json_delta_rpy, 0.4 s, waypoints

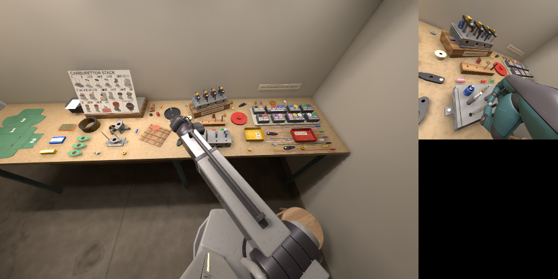R 495 450 975, -1 0 -100, 92 -40 0, 0, tips 18 38 103, 19 56 103, 7 33 70, -8 29 65, -17 31 57. Base. Camera 21 197 1678, 54 19 -82, 34 -94 0

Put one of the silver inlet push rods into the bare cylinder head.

{"arm": {"position": {"x": -1.4, "y": 3.8, "z": -4.0}, "rotation": {"roll": 0.0, "pitch": 0.0, "yaw": 0.8}, "thumb": {"thumb_x": 0.3, "thumb_y": 4.9, "thumb_z": -3.0}, "index": {"index_x": 1.1, "index_y": -5.7, "index_z": -3.4}, "middle": {"middle_x": 0.0, "middle_y": 0.3, "middle_z": -0.2}, "ring": {"ring_x": 0.4, "ring_y": -0.2, "ring_z": -0.4}, "little": {"little_x": 0.6, "little_y": 0.0, "little_z": 0.8}}}
